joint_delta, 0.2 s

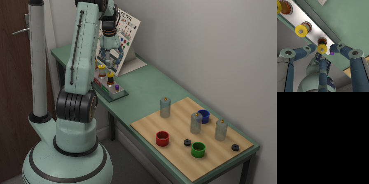R joints -47 20 106 -7 50 125, 314 340 1004, -1 0 -100, 28 -96 0, 38, tips 0 -27 147, 23 13 147, -23 14 146. Torso joints 283. Base. Camera -465 -1045 1991, 45 67 -59, 83 -56 -1

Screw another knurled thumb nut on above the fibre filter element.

R554455566502477326500t500500500i500500500m500501500 B500500500
